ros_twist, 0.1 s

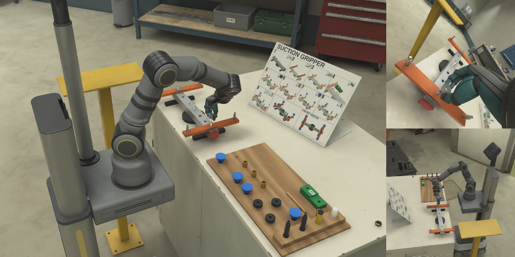R 430 127 1007, 0 0 -100, 0 100 0, 19, tips 13 24 104, 20 56 105, 6 55 105. Base. Camera -215 -1050 1885, 35 74 -57, 90 -43 1

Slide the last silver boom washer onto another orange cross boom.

twist: {linear: {x: 0.000, y: 0.000, z: 0.000}, angular: {x: 0.00, y: 0.00, z: 0.00}}
gripper: {position: 0.005}
thumb: {thumb_x: 0.000, thumb_y: 0.000, thumb_z: 0.000}
index: {index_x: 0.000, index_y: 0.000, index_z: 0.000}
middle: {middle_x: 0.000, middle_y: 0.000, middle_z: 0.000}
cmd_vel: {linear: {x: 0.000, y: 0.000}, angular: {z: 0.00}}
